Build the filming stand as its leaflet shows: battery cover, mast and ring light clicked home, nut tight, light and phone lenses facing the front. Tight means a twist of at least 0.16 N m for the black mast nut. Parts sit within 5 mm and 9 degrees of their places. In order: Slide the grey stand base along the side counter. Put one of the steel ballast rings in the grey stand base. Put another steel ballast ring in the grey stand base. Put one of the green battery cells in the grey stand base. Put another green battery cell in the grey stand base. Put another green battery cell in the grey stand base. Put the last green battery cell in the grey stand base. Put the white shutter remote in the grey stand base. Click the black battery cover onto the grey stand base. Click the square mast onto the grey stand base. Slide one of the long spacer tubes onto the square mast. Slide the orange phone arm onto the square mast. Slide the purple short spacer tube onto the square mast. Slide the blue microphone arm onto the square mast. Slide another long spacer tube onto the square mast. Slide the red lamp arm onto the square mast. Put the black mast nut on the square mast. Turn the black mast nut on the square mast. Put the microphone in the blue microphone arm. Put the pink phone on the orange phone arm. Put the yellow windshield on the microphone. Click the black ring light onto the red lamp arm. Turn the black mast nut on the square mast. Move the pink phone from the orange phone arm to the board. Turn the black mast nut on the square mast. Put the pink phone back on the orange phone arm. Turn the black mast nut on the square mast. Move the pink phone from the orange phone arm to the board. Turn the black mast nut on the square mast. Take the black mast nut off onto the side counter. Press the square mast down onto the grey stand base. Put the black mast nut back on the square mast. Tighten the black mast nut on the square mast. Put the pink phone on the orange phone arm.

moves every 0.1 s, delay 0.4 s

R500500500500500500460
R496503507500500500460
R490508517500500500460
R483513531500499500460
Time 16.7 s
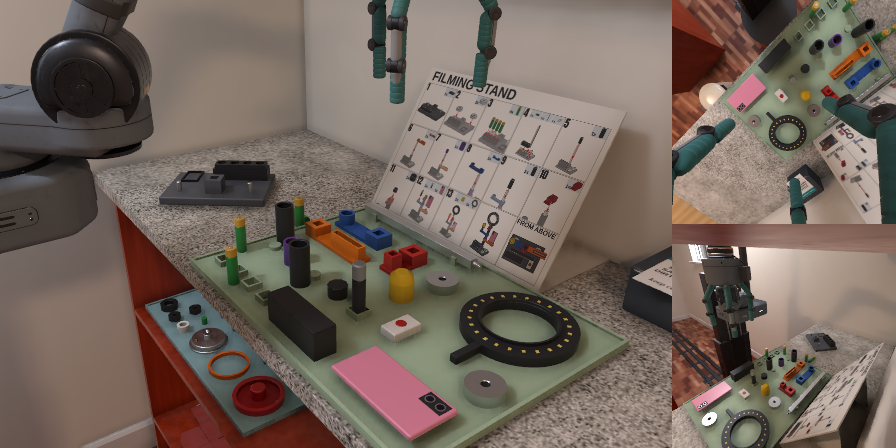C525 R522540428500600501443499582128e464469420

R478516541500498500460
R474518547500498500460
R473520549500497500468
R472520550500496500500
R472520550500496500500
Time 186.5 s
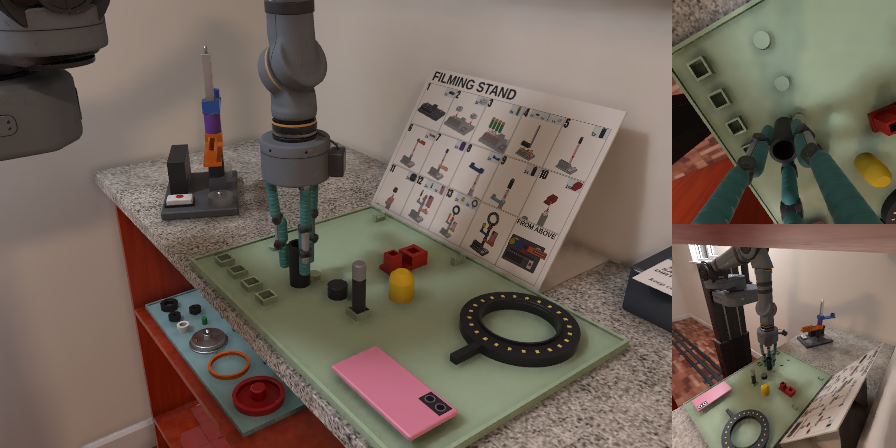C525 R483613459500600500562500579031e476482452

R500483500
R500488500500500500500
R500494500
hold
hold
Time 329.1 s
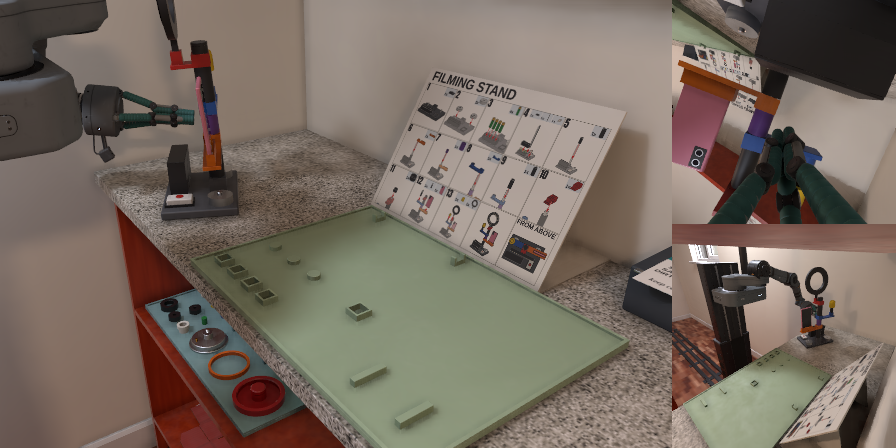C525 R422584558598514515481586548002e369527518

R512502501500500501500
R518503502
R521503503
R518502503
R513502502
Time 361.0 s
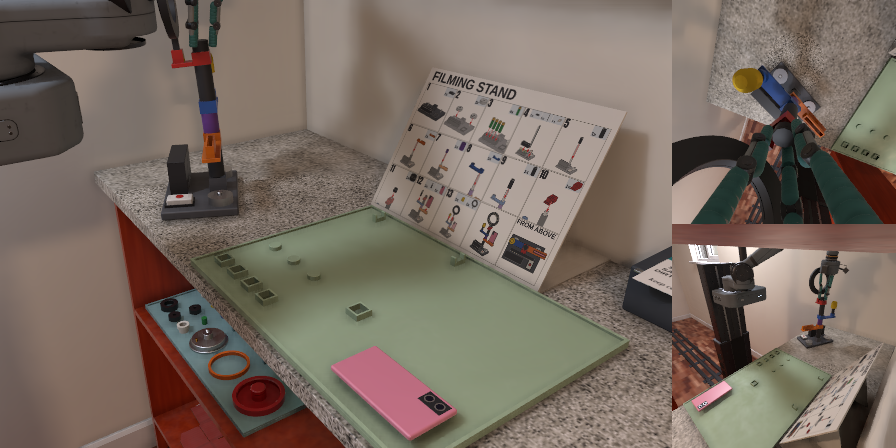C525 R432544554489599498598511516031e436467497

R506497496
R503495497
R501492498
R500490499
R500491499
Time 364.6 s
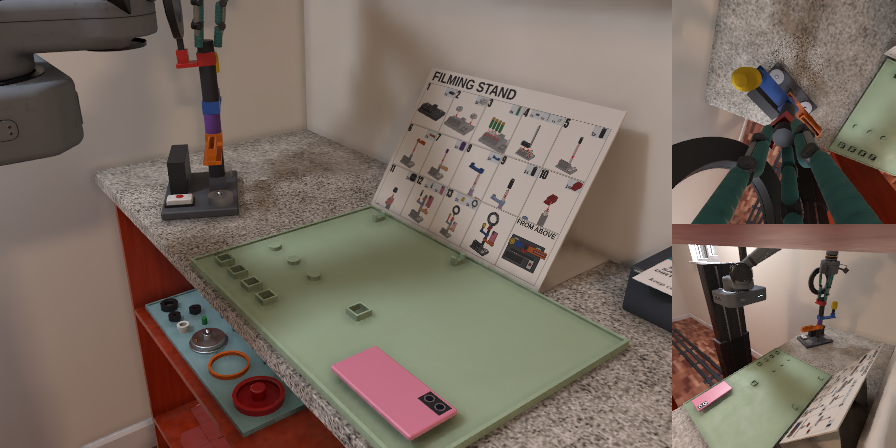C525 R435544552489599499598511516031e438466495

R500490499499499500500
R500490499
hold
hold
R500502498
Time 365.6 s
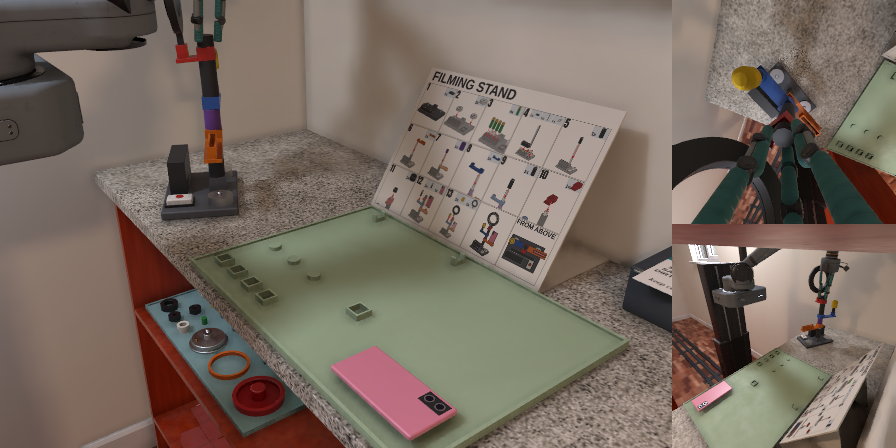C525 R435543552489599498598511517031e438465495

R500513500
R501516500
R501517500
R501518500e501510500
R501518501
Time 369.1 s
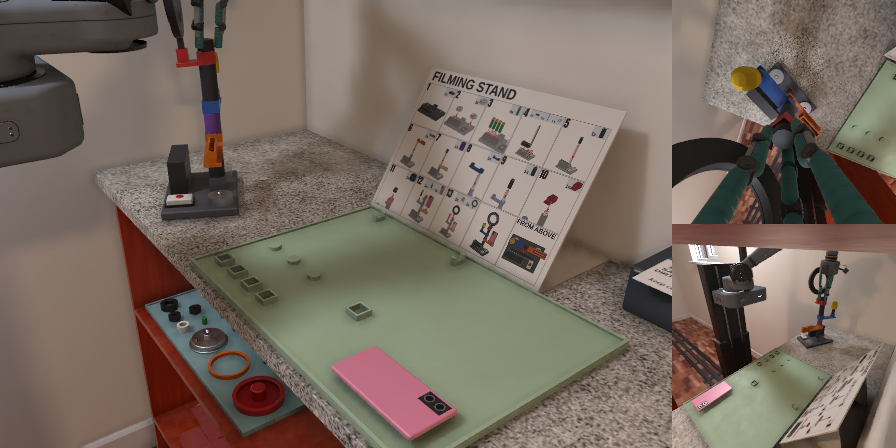C525 R435545552489599498598511517031e438466494

R499491498e500493500
R500490498
R500492498
hold
hold
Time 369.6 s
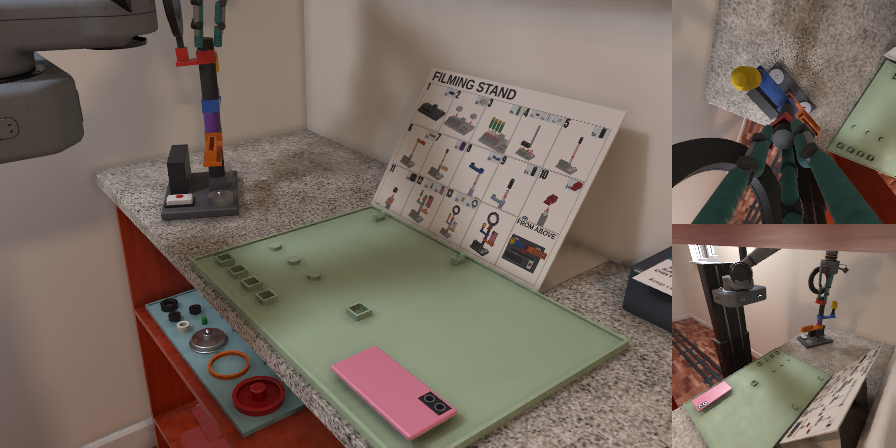C525 R435543551490599498598511517031e437464494

R499503498
R499508498
R500509498
R499507499
R497503501
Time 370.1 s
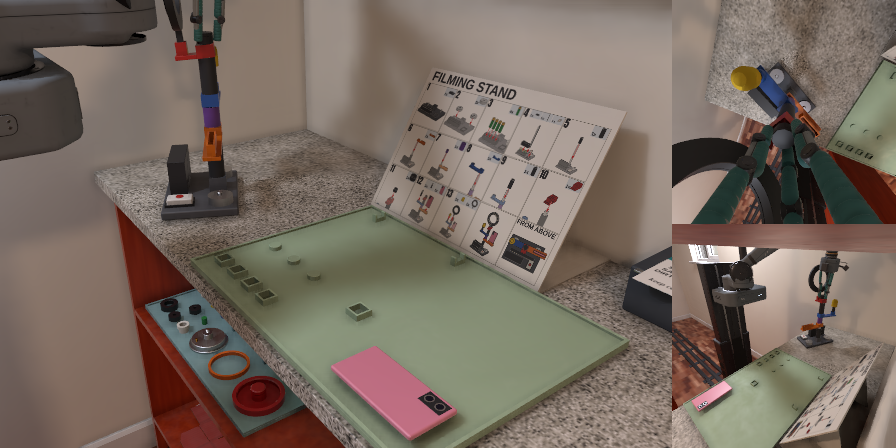C525 R435543551490599498598511517031e437464494

R495500502
R494500503
R493502503500500502511
R496502502
hold
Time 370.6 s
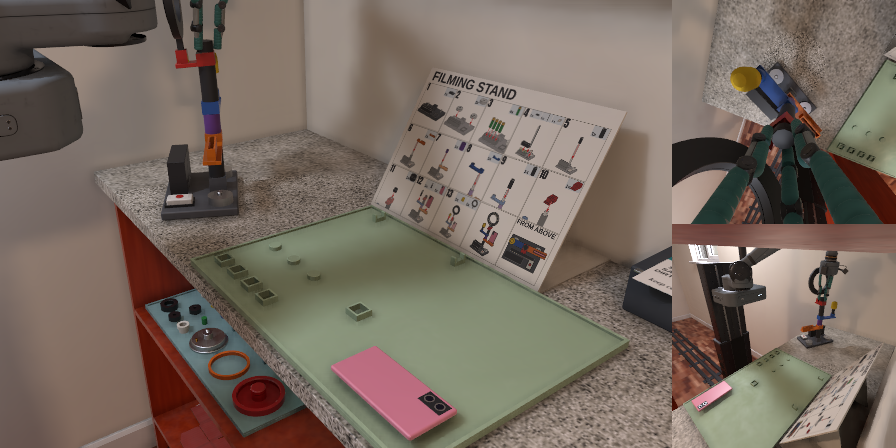C525 R434545552490599498598510517031e437465495

hold
R501500500
R500497500
R500493500
R500490500
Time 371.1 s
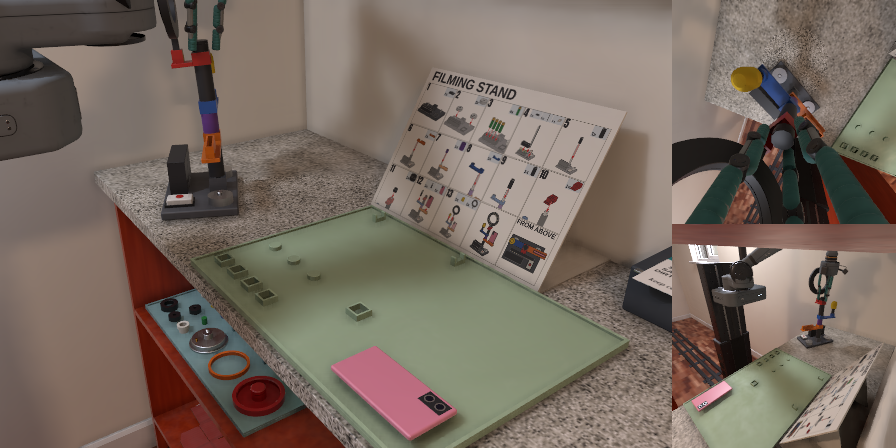C525 R433546553489599498598512517042e437466496

R500489500
R499491500
R500494501
hold
hold
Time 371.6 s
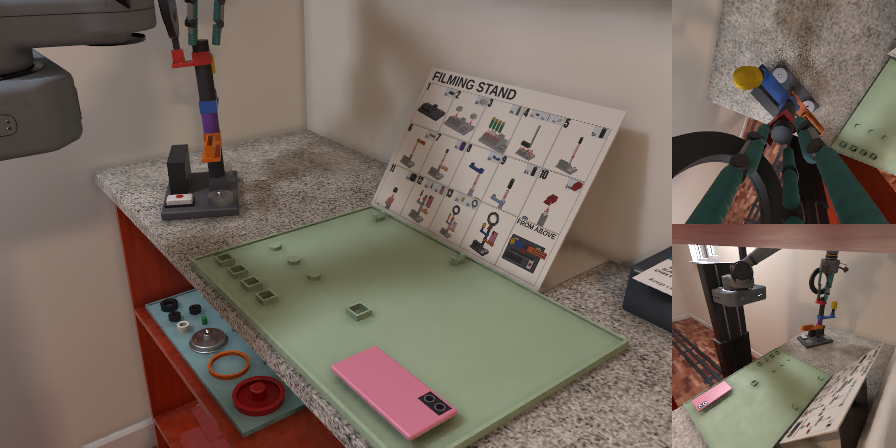C525 R433541553488599498598512517042e437464496

hold
R499500500500500500460
R499500500500500500460
R500500500500500500460
hold
hold
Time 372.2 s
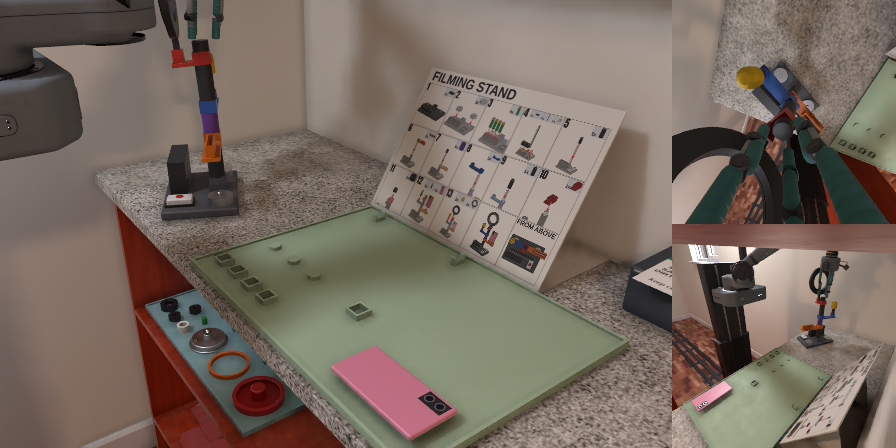C525 R433540553488599498598512517042e436464496

hold
hold
hold
hold
hold
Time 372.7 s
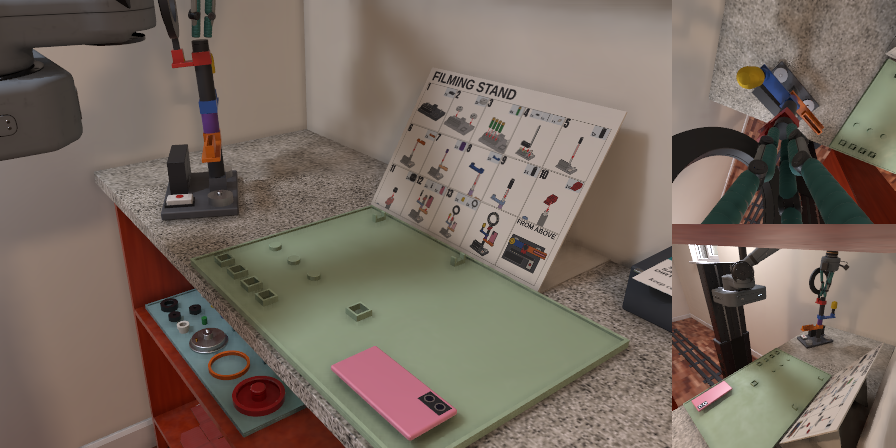C525 R433540553488599498598512517005e436464496

hold
hold
R500500501
hold
hold
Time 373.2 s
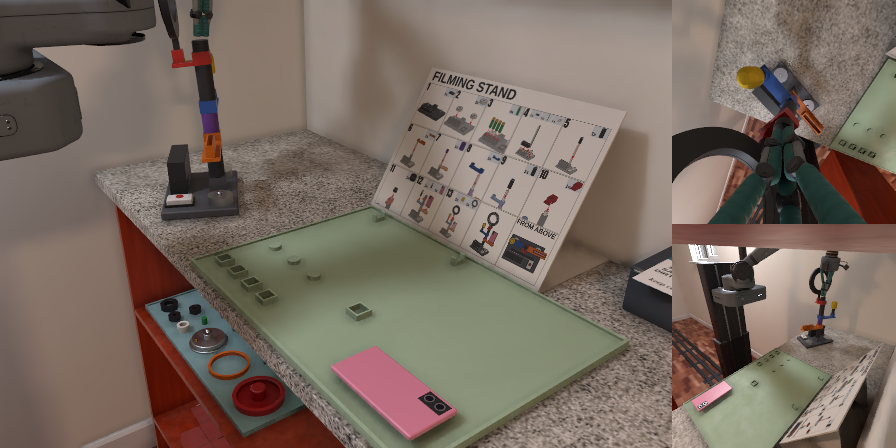C525 R433540553488599498598512517002e436464496

hold
R499503500500500499500
R498506501
R498506501500499499500
R499505501
R500505500
R501506499
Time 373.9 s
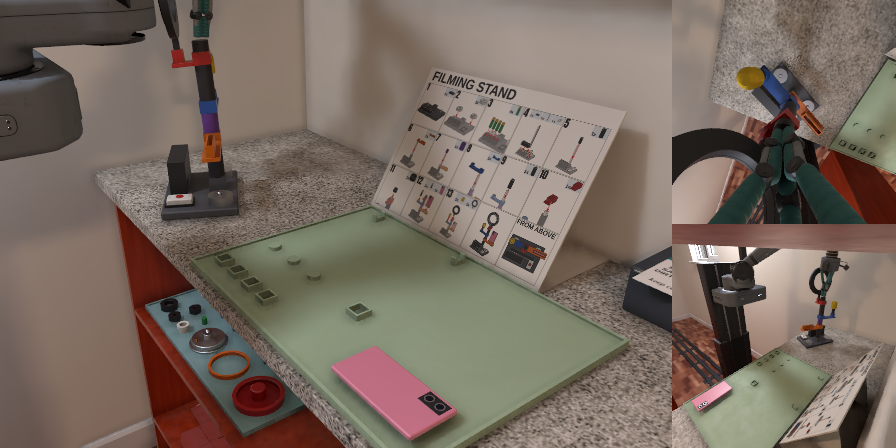C525 R432542553489599498598511517002e436464497

R502506499
R503506498
R505506497
R506506497
R506506497
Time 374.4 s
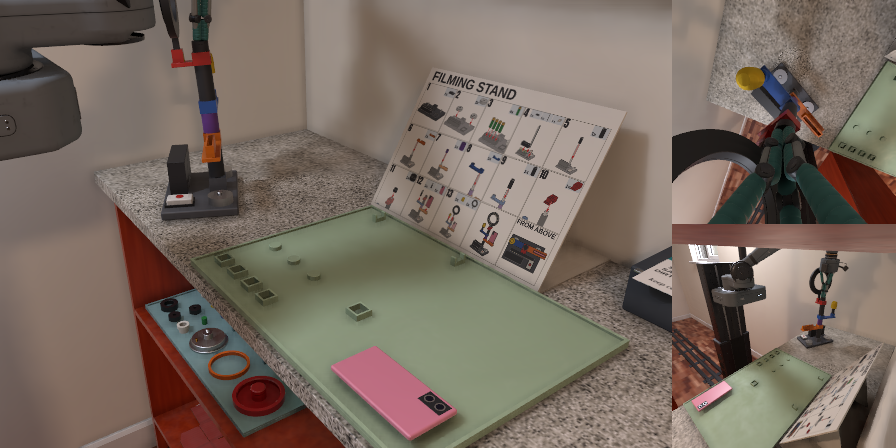C525 R432542553490600499598510518002e436464496

R504506497
R502506498
hold
hold
R500509500
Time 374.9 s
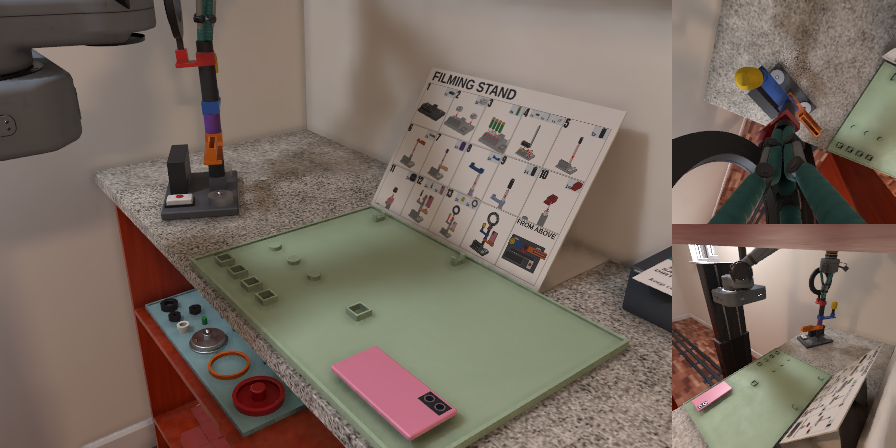C525 R435542552490600499598510518002e437464495

R500512500
R500515500
R500518501
R500521501
R500523500
hold
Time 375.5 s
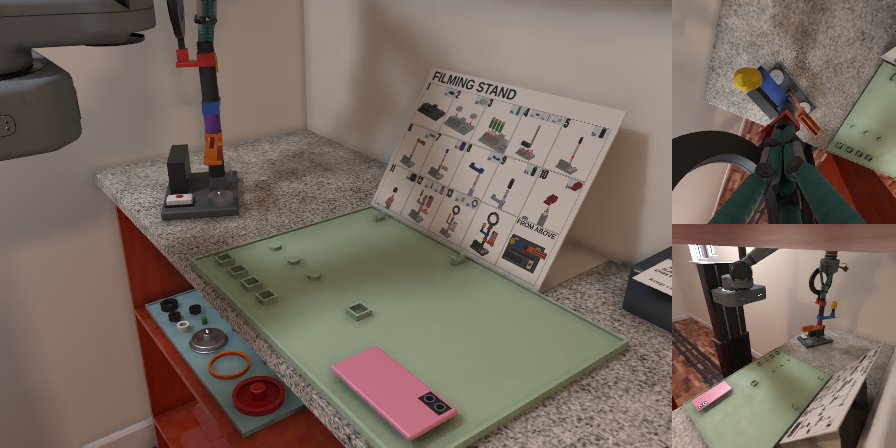C525 R435543552491600499598509518002e437464495

hold
R500523501
hold
hold
R500519501
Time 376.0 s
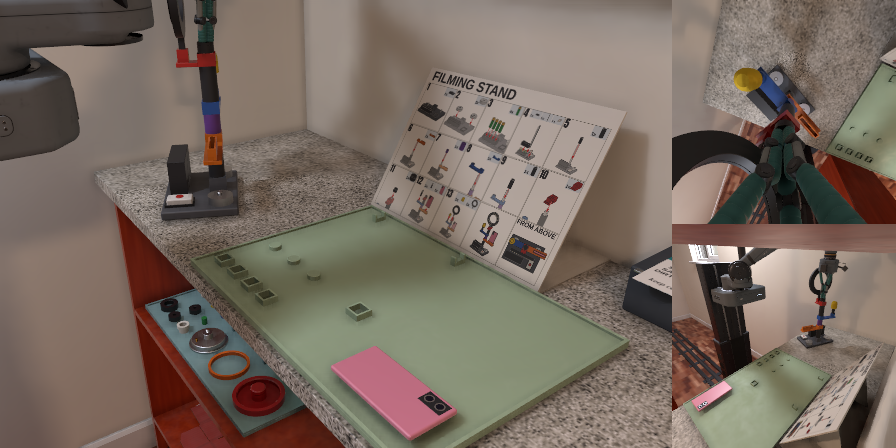C525 R435543552492600500598508518002e437464495

R500516500
R500512500
R500508500
R500505500
R500502500
R500500500
R500498500
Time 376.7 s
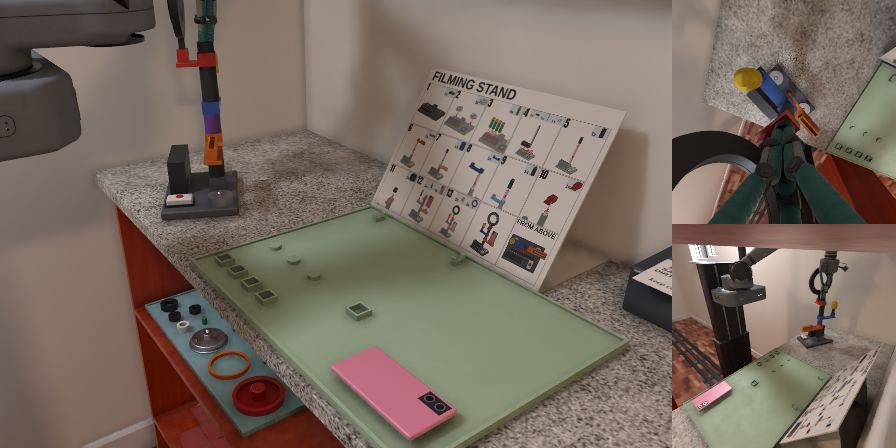C525 R435543552491600499598509518002e437464495

R500495500
R500494500
hold
hold
hold
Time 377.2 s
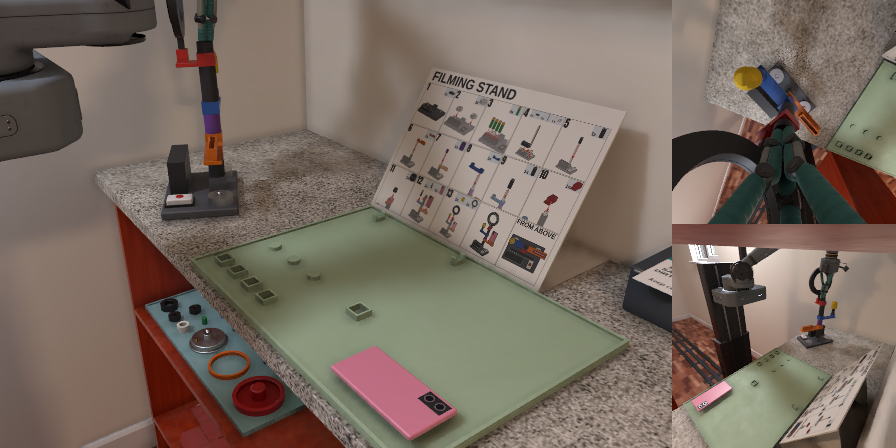C525 R435541552490599498598511518002e437463495

R500500500
R501499498
R504494492
R509490483
R515494472500498500500
R520501462500495500540
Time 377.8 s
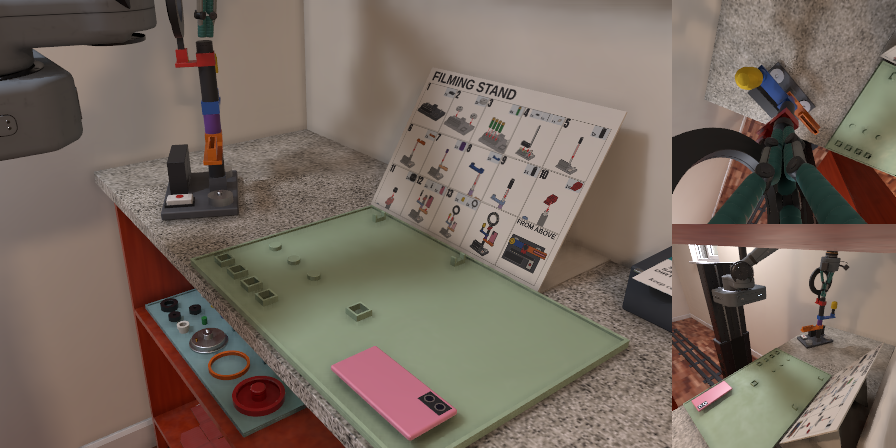C525 R435540552490599498598511518002e437463495

R524509453501492500540
R526514448501490500540
R527516445501488500540
R528517446501487500540e512494458
R528519446500486499540
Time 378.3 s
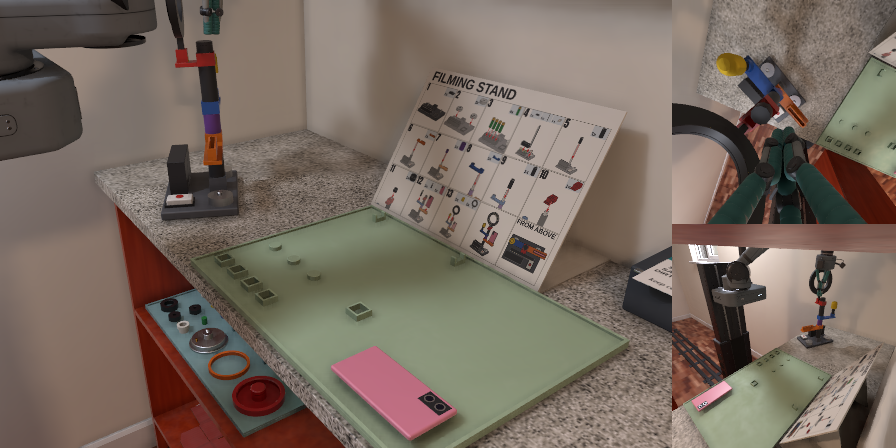C525 R442539538491600498597510523006e442456479

R528520446500485499540
R527521446501484499540
R527521447501484499540
R528521446501483499540
R528522447501483500540
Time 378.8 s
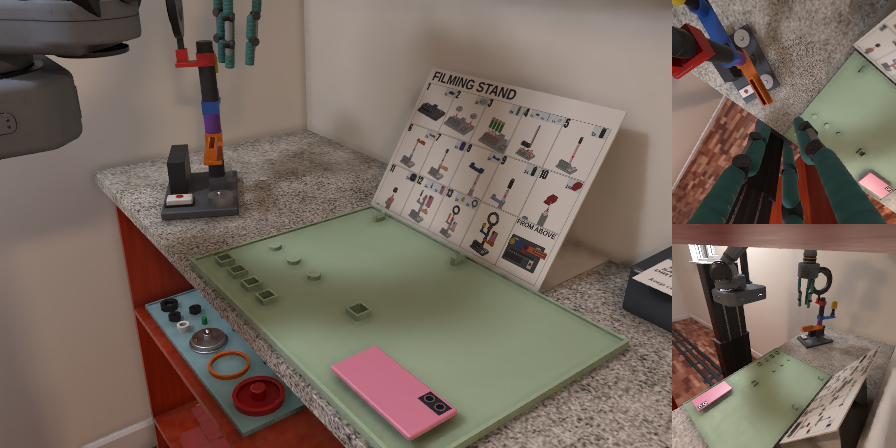C525 R459550506492600499587507548053e447452456

R528523447500483499534
R527523447500483499500
R527523447501482499500e513507472
R527523447501482499500
R527523446500483498500
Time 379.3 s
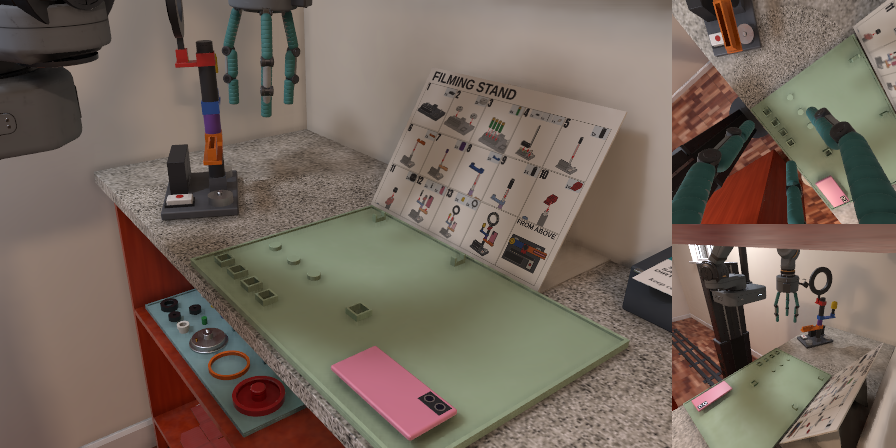C525 R472560480494600500570505571093e453451440

R528524447500483498500
R527525448500483498500
R527525448501483498500
R527525448501484499500
R528526448500485498500
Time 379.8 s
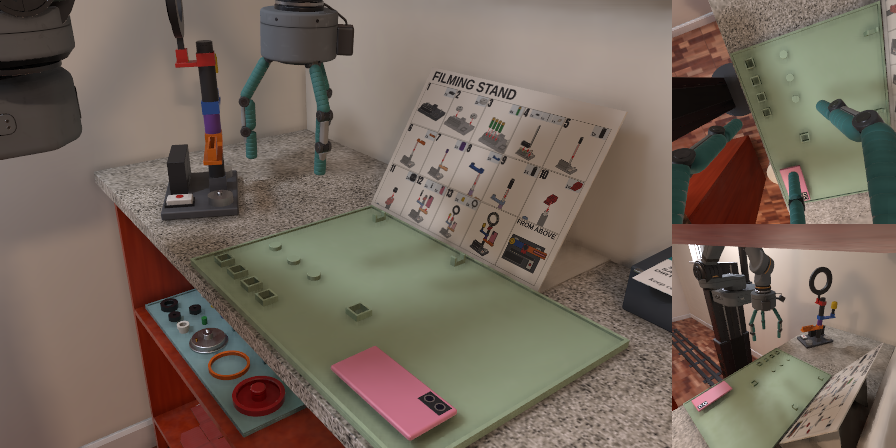C525 R487573451496600500543502590114e462455426

R527527448499486498500e519523470
R527528449500486498500e518526467
R527529449500487498500e519528467
R526530450500489498500e520529468
R524532455499491498500e518531472
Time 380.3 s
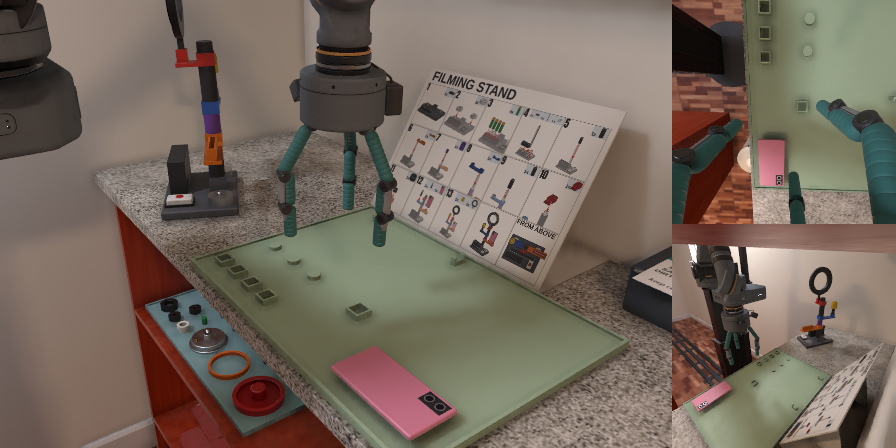C525 R502587423498600501514500599114e474466410

R521532462499494499500e515533476
R514529475499497499500
R508523487
R503512497
hold
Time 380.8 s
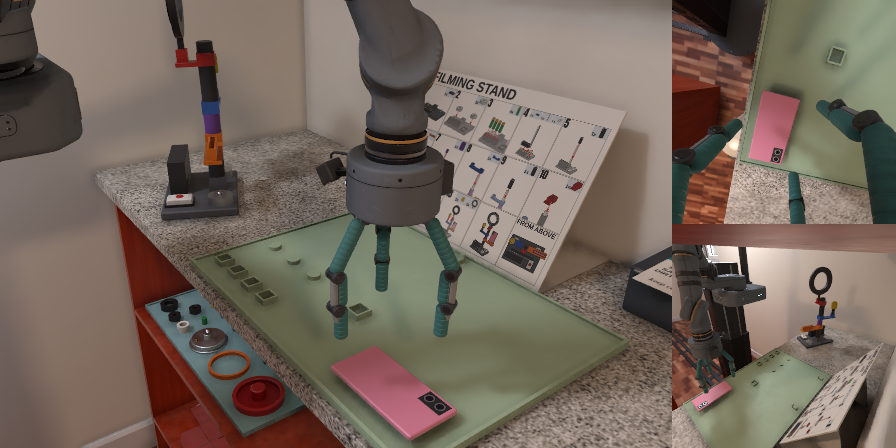C525 R515604396499600501493499600114e485483393

R500500501
hold
R501501501
R501505502
R502509502
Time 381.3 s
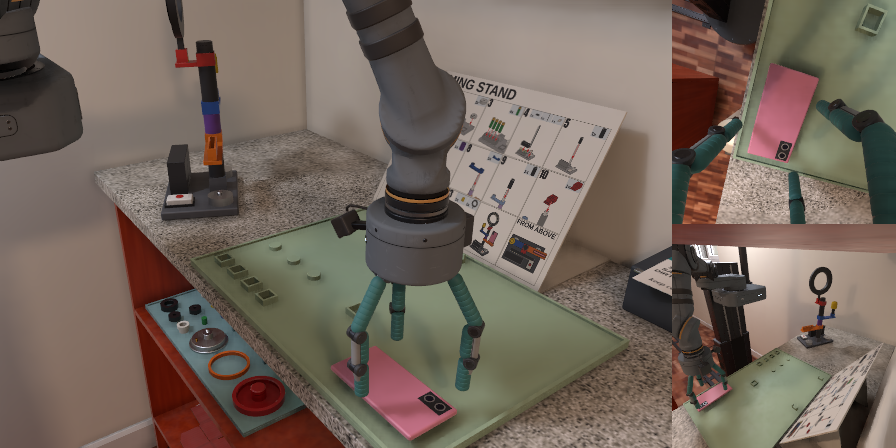C525 R518612391500600500492500600114e487489391

R502514501
R501518500
R500515500
R500510500500499499500
hold
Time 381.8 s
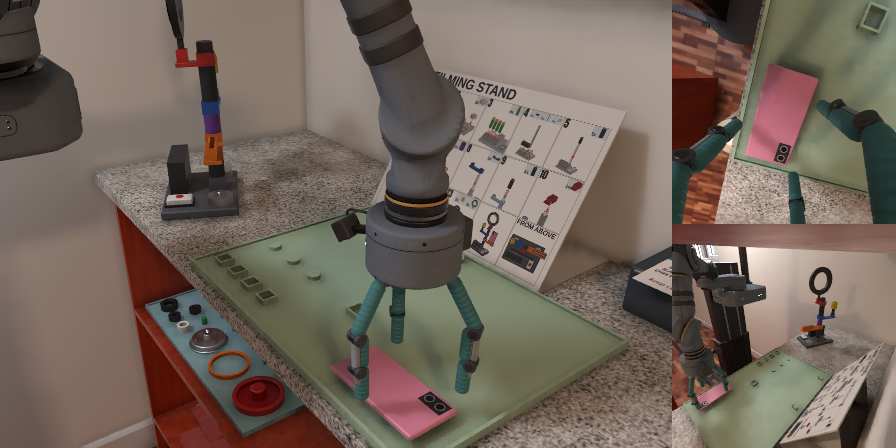C525 R519615392500600500492500600114e488492392

hold
R500500500
R500500500500500500479
hold
hold
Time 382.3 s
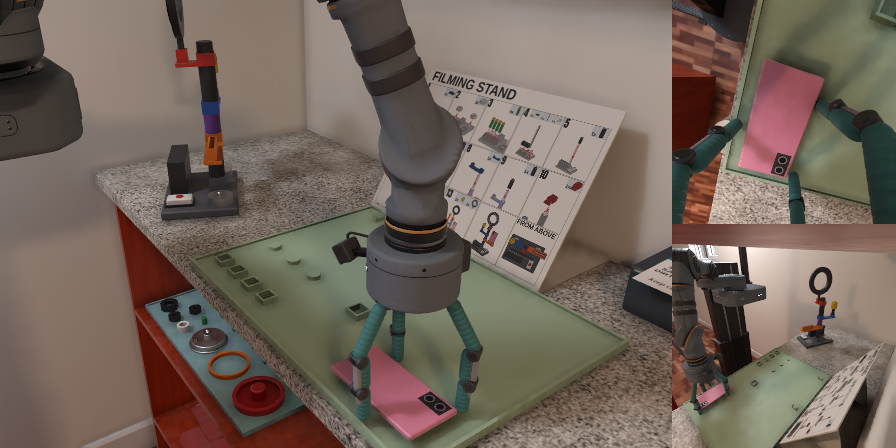C525 R519620392500600500491500600114e489496392

hold
hold
hold
R500500500
R500497500
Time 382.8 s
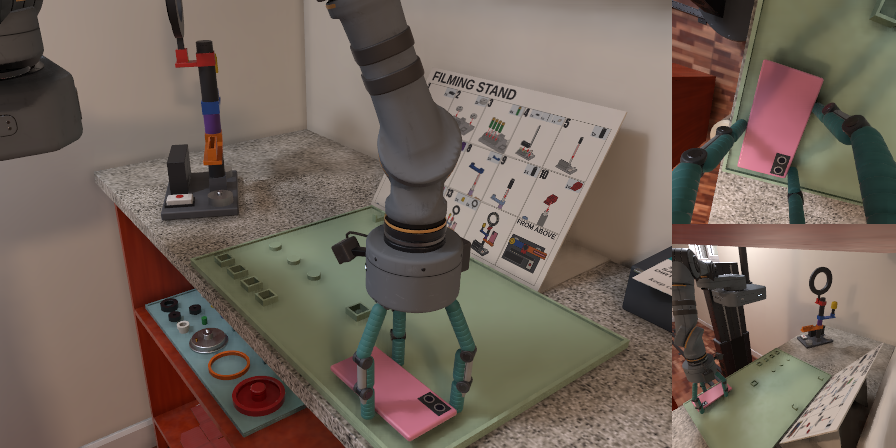C525 R519620392500600500491500600101e489496392

R500492500
R500485500
R500481500
R500482500
R500487500
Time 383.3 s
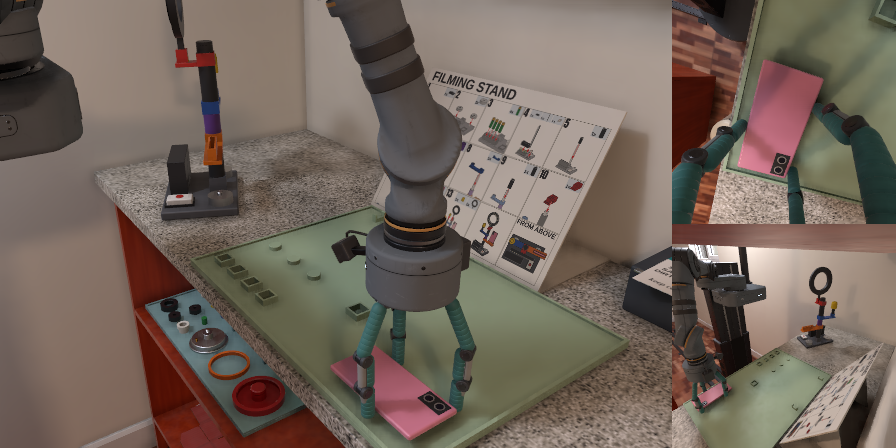C525 R519619392501600500491500600100e489494392

R500493500
hold
hold
R492489504500500501500
R482478509500499502500
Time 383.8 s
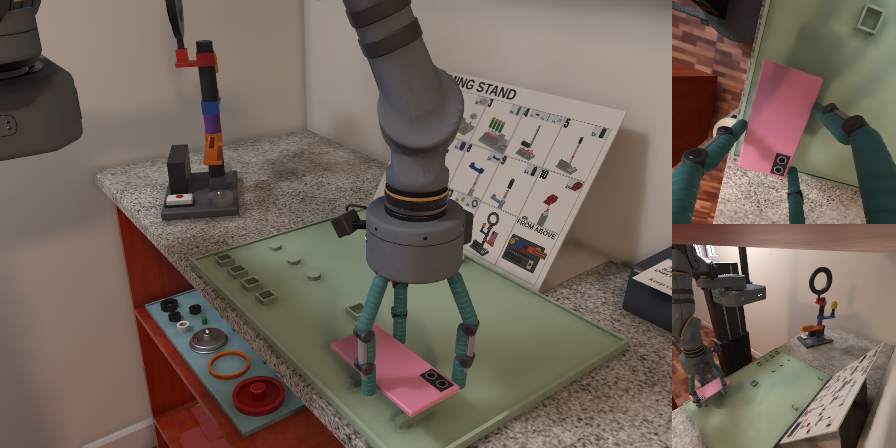C525 R519611392501600500491500600100e487488392

R469473518498496505500
R457474525496493510500
R452475531492490514500e491480537
R451477535489488516500
R451479537485487515500
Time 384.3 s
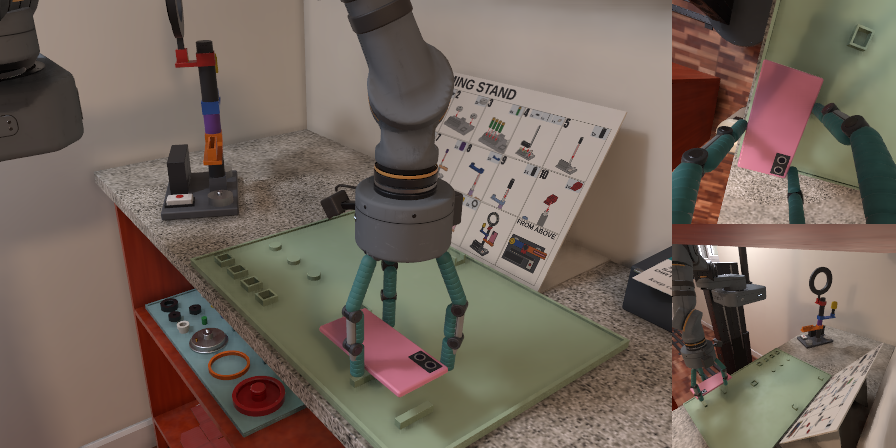C525 R511604396498600499489500599100e483480395

R452480538481486514500
R455479539477485510500
R458480541475484506500
R461481541474483501500
R464482540474482497500
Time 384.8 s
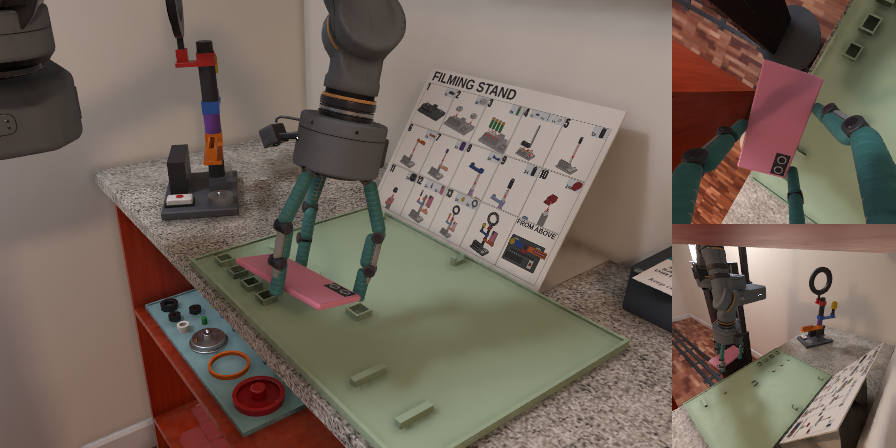C525 R486592414476594474465517592100e478471422

R468483539476482492500e452518580
R472484538478482488500e445522573
R474485537481482485500e438523565
R476486538484481482500e434525557
R479487539487480480500
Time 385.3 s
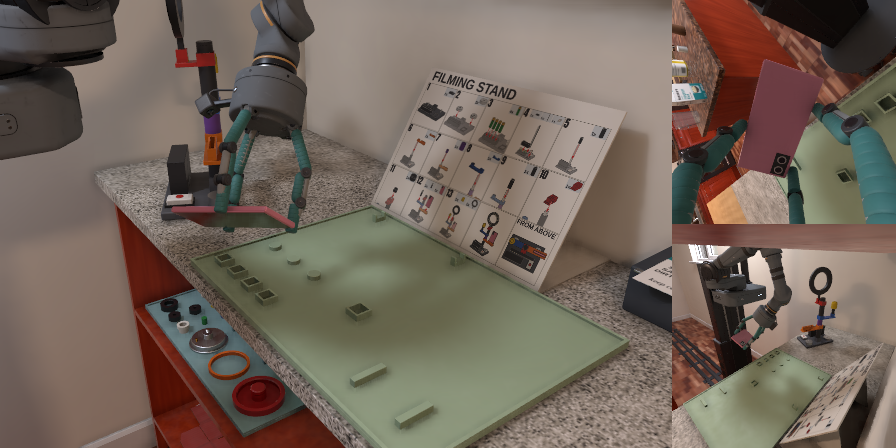C525 R466582435493570429442555560100e460476467

R480487539490480479500
R482488538493480479500
R483488539495479478500
R484488540498479478500
R484489541501478478500
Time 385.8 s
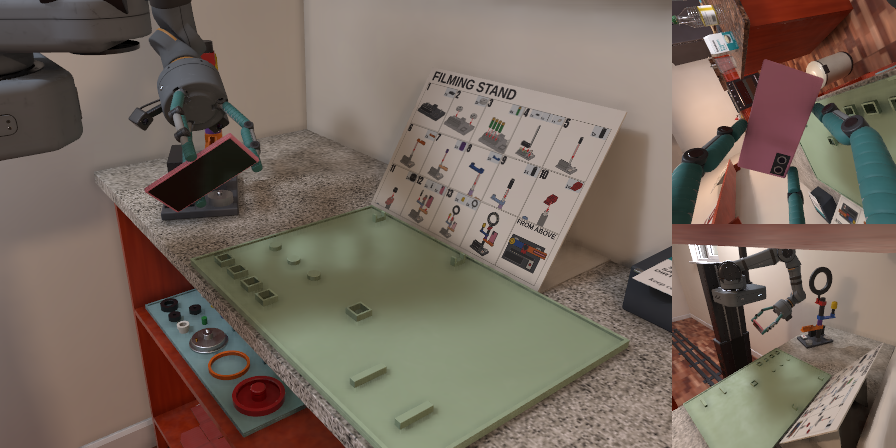C525 R453574456541541419454586520100e425488496

R486489541504477479500
R487489542506477480500
R487490544508477481500
R487491546510476482500
R488491548512475484500
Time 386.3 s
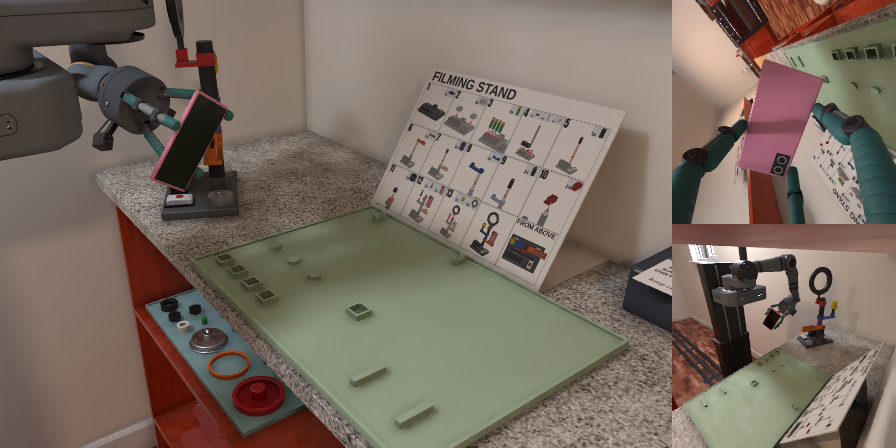C525 R445568478582514444488599507100e393502505

R488491549513475486500
R489492552514475487500
R491494555514476489500
R493498556512479492500
R495504553509484494500e502521510
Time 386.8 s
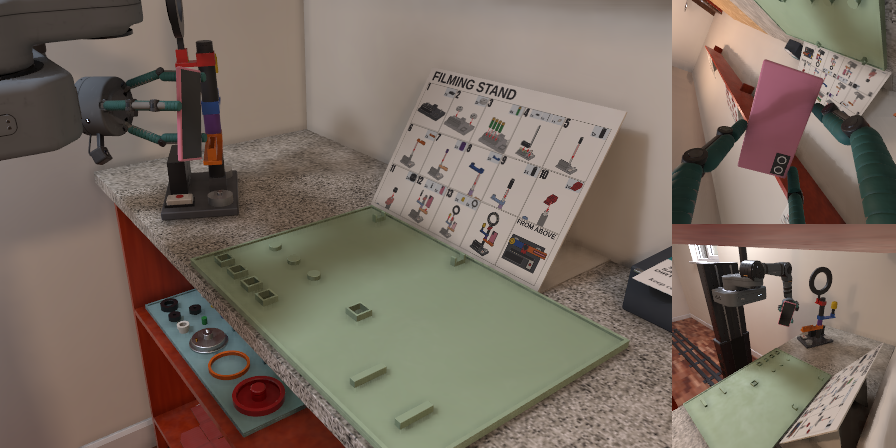C525 R437562503598491485513595529100e374512505

R498511537505490497500
R501515519
R502511508
hold
hold
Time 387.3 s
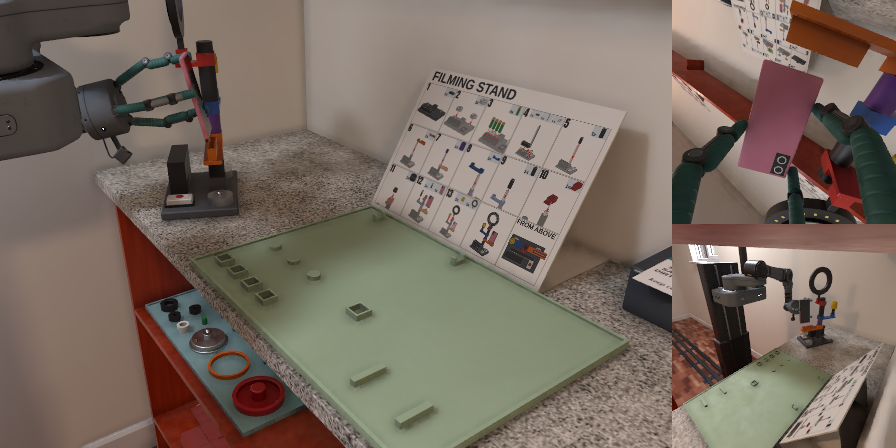C525 R433563530597478513513584552100e371523510

hold
hold
R500501500
R500503499
R500503499
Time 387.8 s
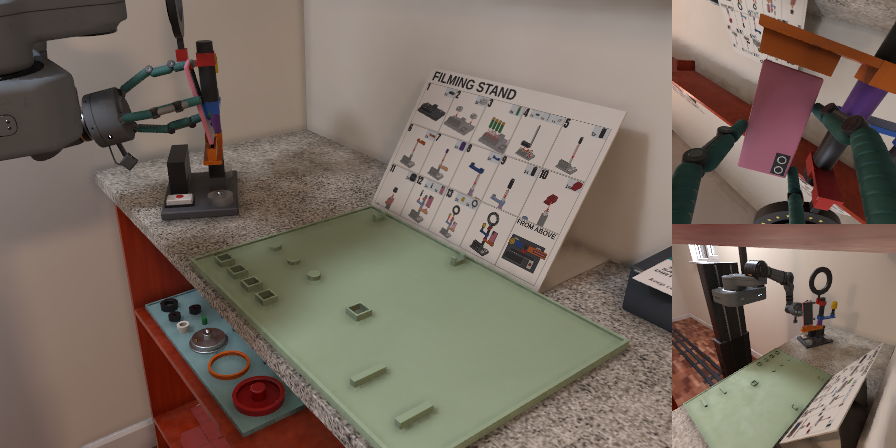C525 R434566532596478515512585552100e372525510

R500502500499500500500
R499501501
R498501501
R498501500
R499501500500500501500
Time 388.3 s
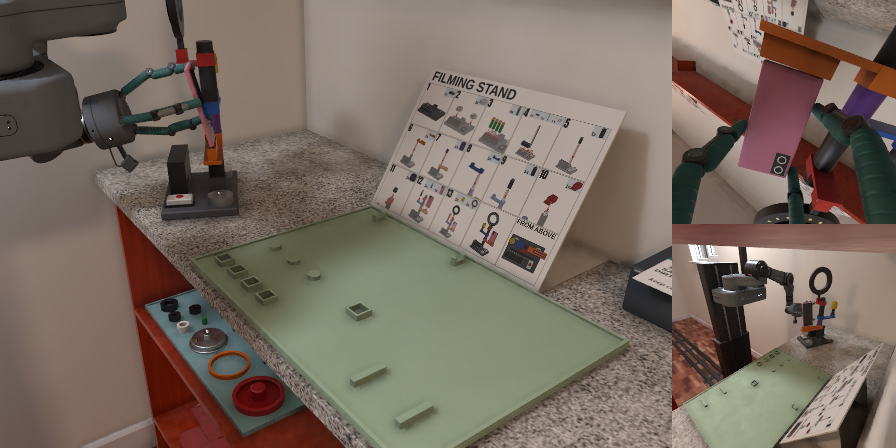C525 R434567532596478515512585551100e372527510

R501501500500500503500
R503500500500500504500
R503500500
hold
hold
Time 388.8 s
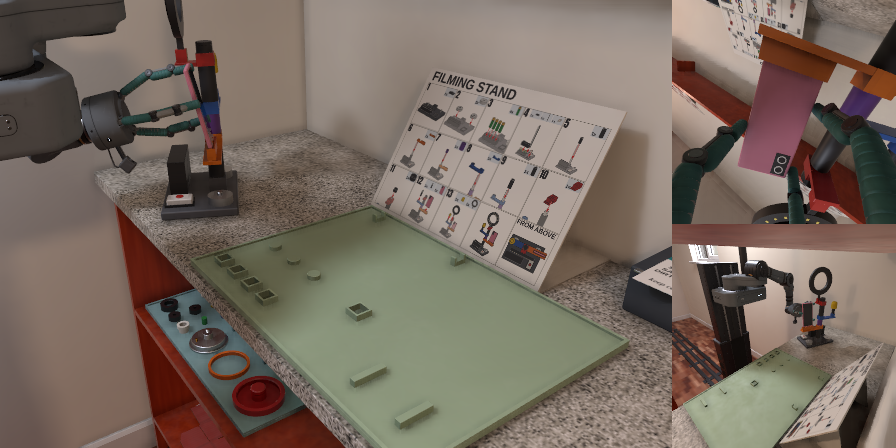C525 R433568532597480515510586551100e371526510

hold
hold
hold
R504501499500500505500
R507502499499500509500
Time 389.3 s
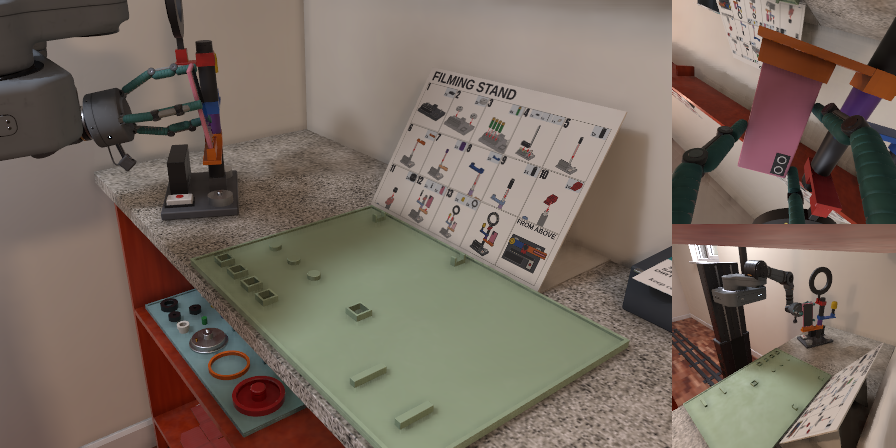C525 R434568532597482515508586551100e372525510

R509502499499501511500
R509504500499501511500
R506506501
R502506501500500502500
R500505500
R500504500
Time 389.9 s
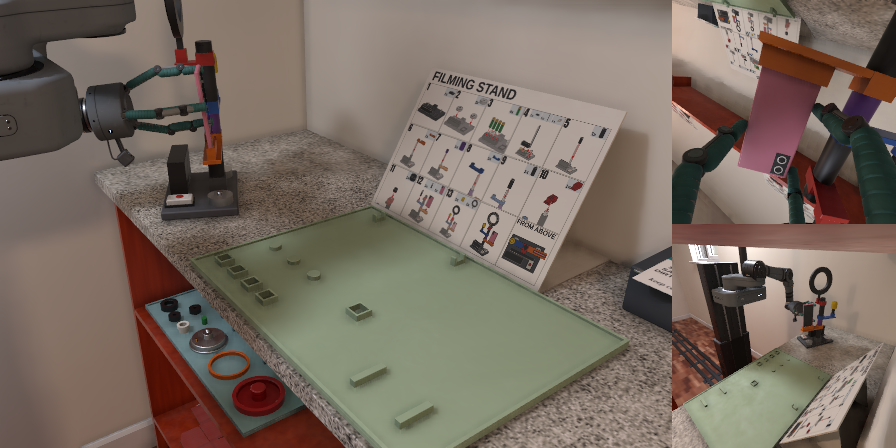C525 R437569532599495515497586550100e376516507

R500503500
hold
hold
hold
hold
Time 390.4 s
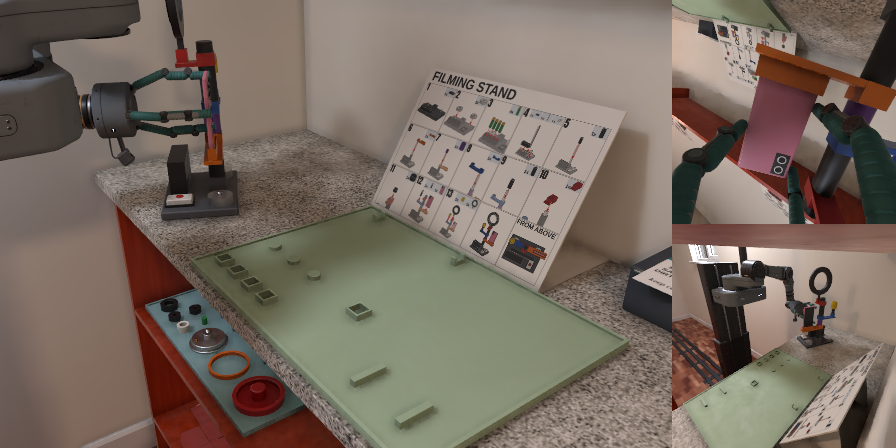C525 R438572532599499514494586550100e377517507

hold
R500500499
R500501499500500500512
hold
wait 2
R498500500
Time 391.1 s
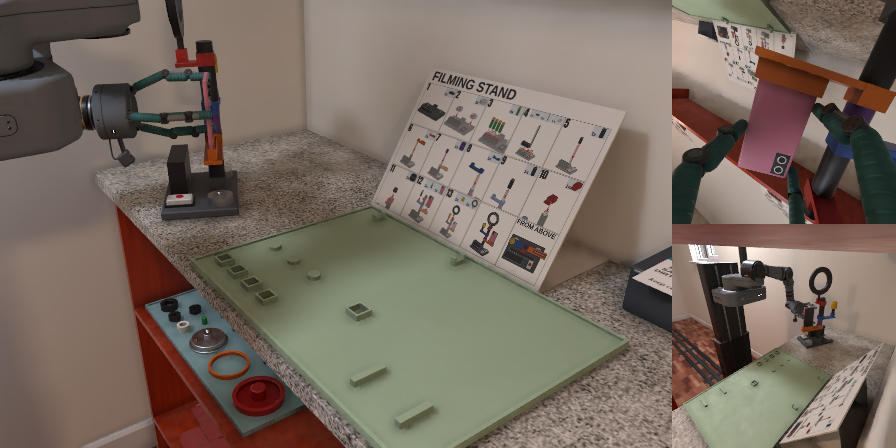C525 R438572532599499515493586550102e377517507

R490500499
R480500498
R470499496
R464500495
R461500494
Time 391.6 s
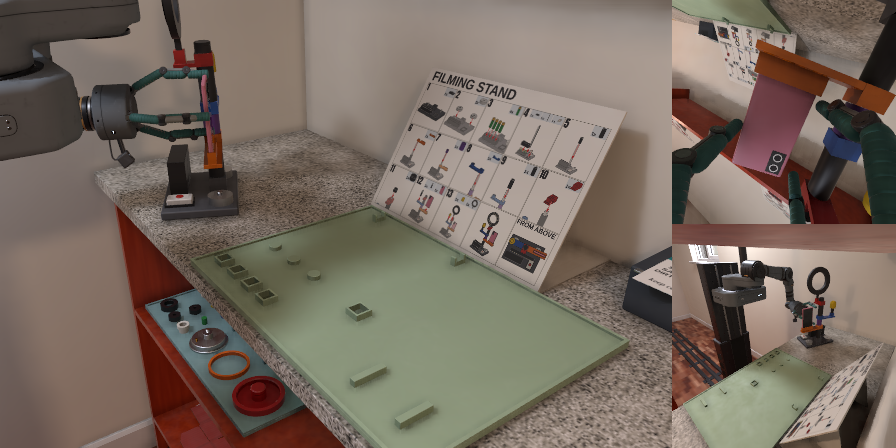C525 R436572532599499514494586550112e376518507

R462500494
R468500495
R477500496
R488500498
hold
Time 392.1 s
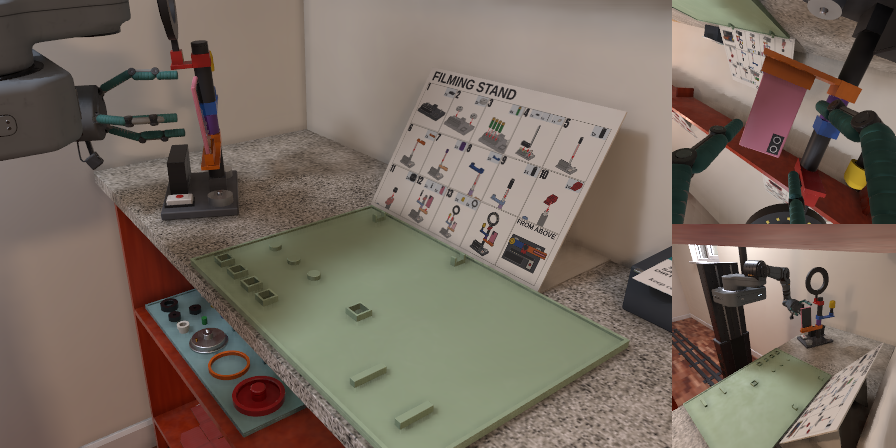C525 R420572529599499515493586550112e362519503

hold
hold
R504494494505499506460
R507486488511498512460
R511480483516498518460
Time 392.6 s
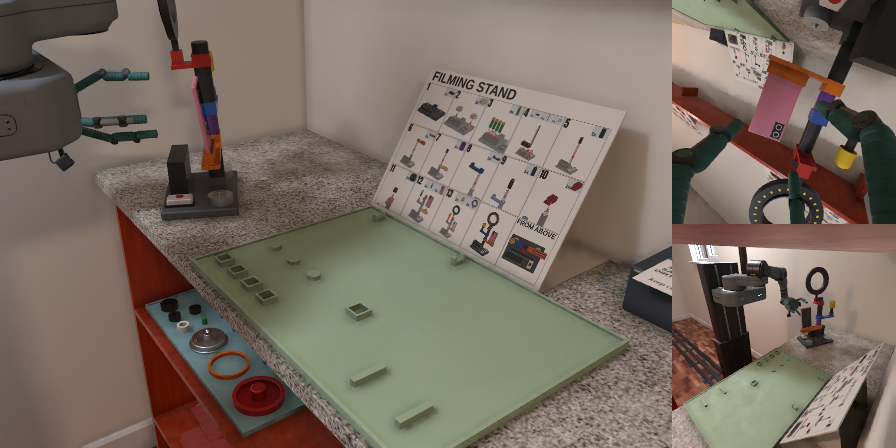C525 R411572528599499514493586550112e357520502

R513478482519499521460
R512479484520502523460
R511480487519504523460
R512480489519506523460
R513481489518508523467e535445477
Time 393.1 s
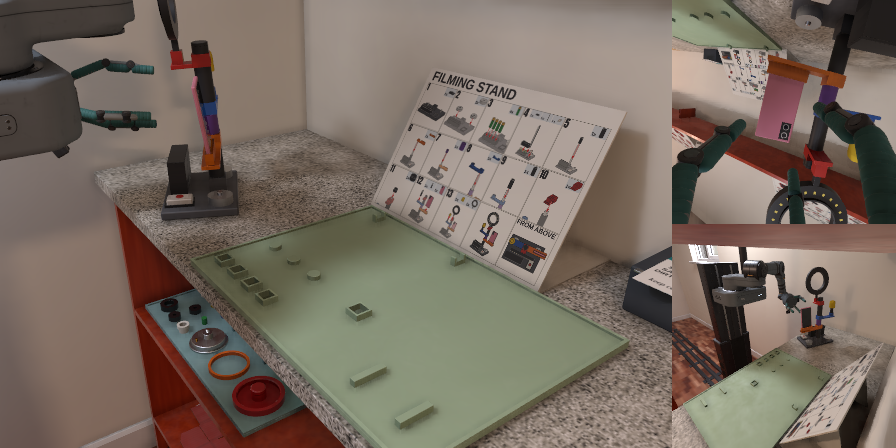C525 R415566523597516519475573564097e368499491

R513482490517511523500e533446485
R512482492516513523500e535450486
R512483494516515522500e538454484
R513483493515516522500e540462480
R513483493514517521500
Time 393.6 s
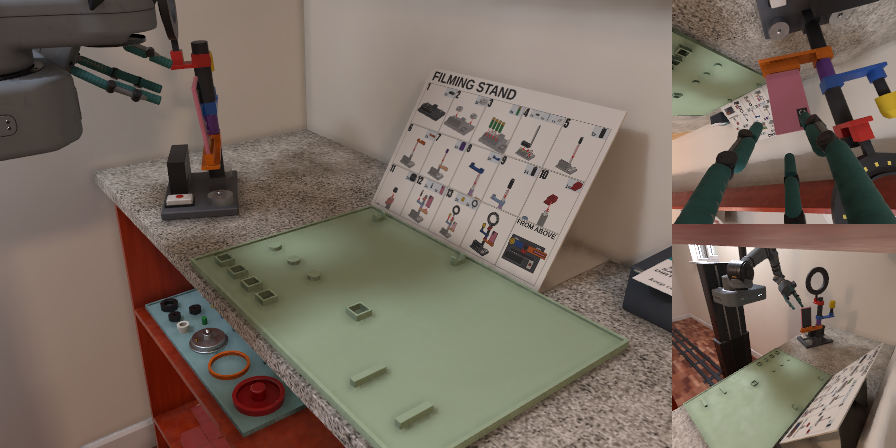C525 R422555516584549523459530586052e387469476

R513483494513519520500
R512484496512520520500
R512484498512521519500
R514484499511522518500
R515485499510523518500
